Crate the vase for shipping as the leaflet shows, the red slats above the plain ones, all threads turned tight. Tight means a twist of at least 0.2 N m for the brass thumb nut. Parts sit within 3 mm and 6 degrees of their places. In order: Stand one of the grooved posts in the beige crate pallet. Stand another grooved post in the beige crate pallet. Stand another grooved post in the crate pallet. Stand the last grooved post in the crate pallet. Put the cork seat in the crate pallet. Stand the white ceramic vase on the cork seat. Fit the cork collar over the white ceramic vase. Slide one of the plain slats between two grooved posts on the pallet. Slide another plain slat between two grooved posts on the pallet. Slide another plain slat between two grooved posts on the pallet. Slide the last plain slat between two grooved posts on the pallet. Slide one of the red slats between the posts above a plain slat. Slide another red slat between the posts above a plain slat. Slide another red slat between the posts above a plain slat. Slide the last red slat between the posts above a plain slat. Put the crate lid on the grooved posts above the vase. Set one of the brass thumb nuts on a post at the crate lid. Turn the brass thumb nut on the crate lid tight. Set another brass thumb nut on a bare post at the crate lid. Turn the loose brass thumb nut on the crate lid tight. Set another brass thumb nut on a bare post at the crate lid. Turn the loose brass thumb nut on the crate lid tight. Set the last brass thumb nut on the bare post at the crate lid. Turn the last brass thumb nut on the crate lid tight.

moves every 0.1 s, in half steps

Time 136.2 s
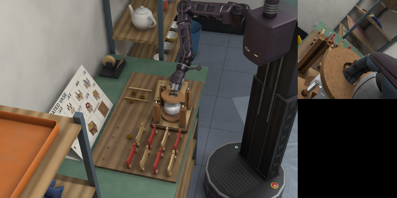C542 R522829622485597479450475417034t512514604i520561605m505560605r491536547l482535543e540755706

R502508499t500503500i500498500m500499500
Rt500499500i500501500m500501500
Rt500497500i500503500m500503500
Rt500495500i500505500m500505500
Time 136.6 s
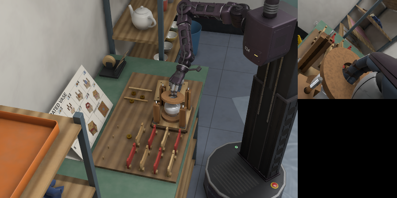C542 R522830622485597479450475417038t512512604i520562605m505562605r491536547l482535543e540756706

Rt501495500i500507500m500507500r500499504l501498502
Rt501499500i500505500r500499503l500499502
Rr500499506l500499505
Rr500500503l500499504
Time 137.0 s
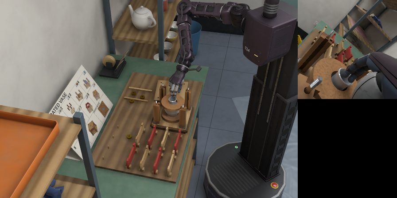C542 R522830622485597479450475417047t512509604i520569605m506568606r491535551l482534546e540756706

Rt500501500r500500503l500500502
Rr500500502l500500501
Rl500500501
Rl501499502
Rr500499501l501500501
R500488497502500499500l501500501
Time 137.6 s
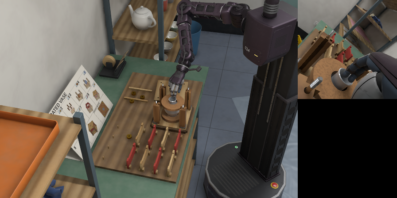C542 R522830622485597479450475417046t512510604i520569605m506569606r492534555l482533550e540756706

R500466497503500498500e498472504
R499448496510500493500e492452499
R499440496523500484500e481434484
R501444494529500479500e478436476
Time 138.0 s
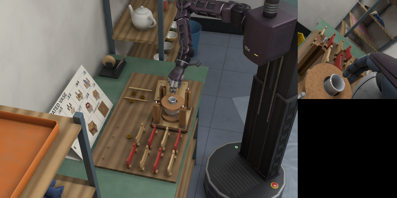C542 R522821622491599487449484415046t512510604i520569605m506569606r492534555l482533550e538747705

R501454494526500482500
R502472496516500489500e492472489
R502486499508500494500e499494498
hold
